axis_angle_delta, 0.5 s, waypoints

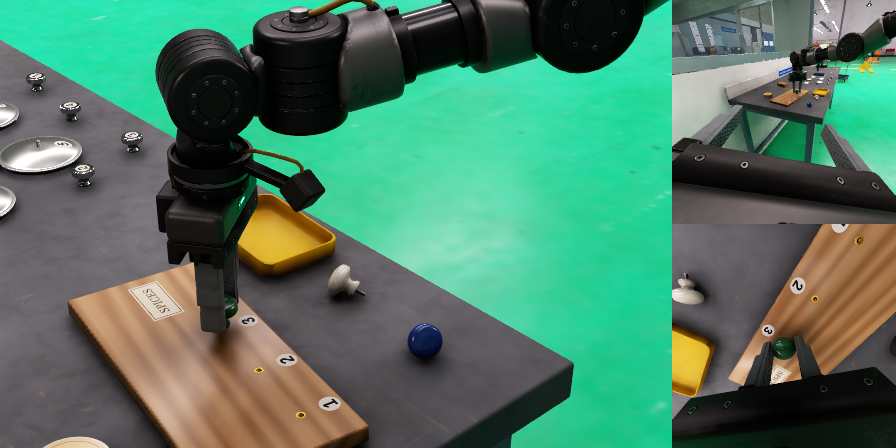R 648 -526 42, 0 0 -100, 79 61 0, 31. L 442 82 206, 44 -89 -7, -87 -41 -26, 110. Camera 1110 162 586, -57 -66 -49, -75 66 0

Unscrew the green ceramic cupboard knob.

right position: 0.0 0.0 0.1; rotation: 0.00 0.00 1.00 70.8; gripper: 2.6
left position: 0.0 0.0 0.0
